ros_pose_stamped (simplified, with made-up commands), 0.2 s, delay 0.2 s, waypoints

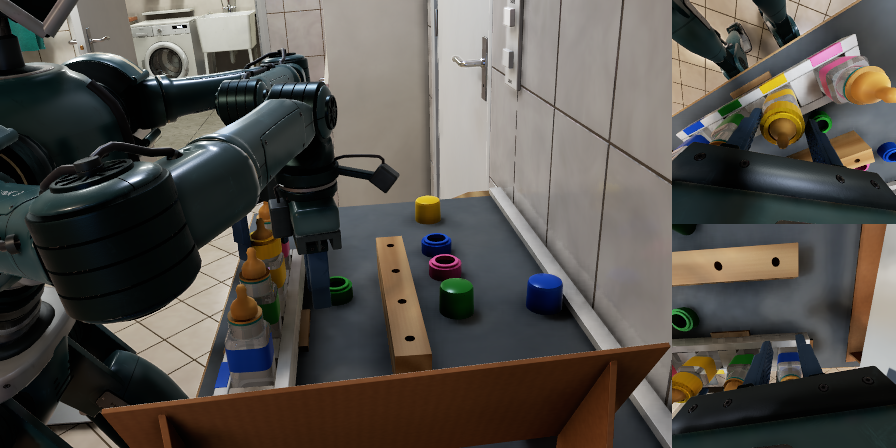R 390 -139 161, 0 0 -100, 17 -99 0, 33. L 302 54 137, 0 0 -100, 66 75 0, 61. Base. Camera 434 -766 509, -3 92 -39, 100 -1 -8
right_pose: {position: {x: 0.3897, y: -0.1386, z: 0.1614}, orientation: {x: -0.996, y: -0.085, z: 0.000, w: 0.000}}
right_gripper: {position: 0.0328}
left_pose: {position: {x: 0.3024, y: 0.0542, z: 0.1375}, orientation: {x: 0.353, y: 0.936, z: 0.000, w: 0.002}}
left_gripper: {position: 0.0613}
base: {forward: 0.0000, left: 0.0000, turn_left: 0.000}

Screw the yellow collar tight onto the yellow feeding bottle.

right_pose: {position: {x: 0.3898, y: -0.1387, z: 0.1617}, orientation: {x: -0.996, y: -0.085, z: 0.000, w: 0.001}}
left_pose: {position: {x: 0.3018, y: 0.0539, z: 0.1385}, orientation: {x: 0.129, y: 0.992, z: -0.002, w: 0.001}}
left_gripper: {position: 0.0620}
base: {forward: -0.0002, left: -0.0002, turn_left: 0.000}
